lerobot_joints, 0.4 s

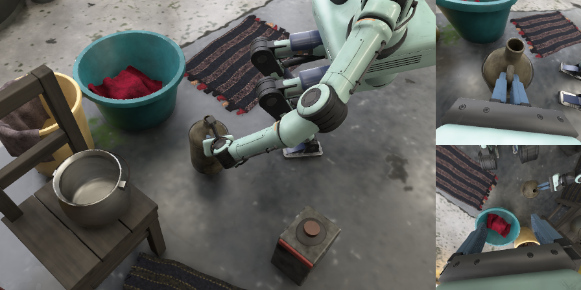R joints -42 21 -14 88 -21 71 34, 372 -36 714, 0 0 -100, 0 100 0, 94. L joints 55 86 49 66 -19 43 62, 365 206 246, 17 -75 -64, -98 -22 0, 14. Torso joints 23. Camera 391 966 1218, -4 -60 -80, -100 5 1
{"right_j1.pos": -42.3, "right_j2.pos": 20.6, "right_j3.pos": -13.8, "right_j4.pos": 87.5, "right_j5.pos": -20.5, "right_j6.pos": 70.7, "right_j7.pos": 33.5, "right_grip.pos": 100, "left_j1.pos": 54.5, "left_j2.pos": 86.2, "left_j3.pos": 48.8, "left_j4.pos": 65.6, "left_j5.pos": -19.3, "left_j6.pos": 42.7, "left_j7.pos": 62.2, "left_grip.pos": 15, "t1.pos": 22.8}

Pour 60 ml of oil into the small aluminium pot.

{"right_j1.pos": -42.3, "right_j2.pos": 20.6, "right_j3.pos": -13.9, "right_j4.pos": 87.7, "right_j5.pos": -20.6, "right_j6.pos": 70.5, "right_j7.pos": 33.5, "right_grip.pos": 100, "left_j1.pos": 60.9, "left_j2.pos": 78.5, "left_j3.pos": 49.1, "left_j4.pos": 76.9, "left_j5.pos": -20.2, "left_j6.pos": 35.6, "left_j7.pos": 66.0, "left_grip.pos": 0, "t1.pos": 24.0}
